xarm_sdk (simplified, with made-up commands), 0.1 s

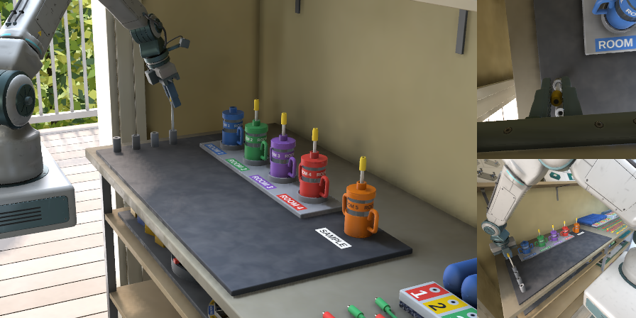R 575 392 134, 35 0 -94, 2 -100 0, 12. Base. Camera -119 -1502 656, 40 86 -33, 91 -42 0
arm.set_servo_cartesian([574.6, 392.2, 134.2, 179.7, -20.5, 1.2])
arm.set_gripper_position(96)
base.move(0.0, 0.0, 0.0)

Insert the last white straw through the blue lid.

arm.set_servo_cartesian([573.9, 391.7, 135.1, 179.6, -20.3, 1.3])
arm.set_gripper_position(74)
base.move(-0.1, 0.0, 0.0)
